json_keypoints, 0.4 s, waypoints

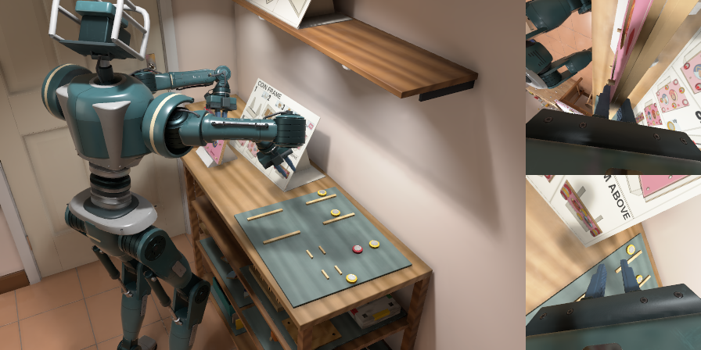R 415 -372 919, 42 -32 -85, 57 -64 52, 26. L 495 -26 950, -49 -29 -82, 81 -49 -32, 12. Base. Camera -863 -1101 1879, 70 45 -55, 54 -84 -1
{"right": {"points": [364.6, -334.1, 1020.9, 401.9, -357.5, 906.9, 428.2, -387.2, 931.1]}, "left": {"points": [554.2, 8.1, 1048.5, 508.0, -34.4, 944.9, 481.7, -18.4, 955.2]}, "base": [0.0, 0.0, 0.000]}

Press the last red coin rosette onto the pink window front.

{"right": {"points": [361.7, -448.2, 1012.8, 379.8, -460.9, 892.6, 413.8, -487.6, 909.5]}, "left": {"points": [553.4, 8.3, 1040.6, 501.9, -30.9, 939.0, 485.5, -20.9, 945.4]}, "base": [0.1, 0.2, 0.000]}
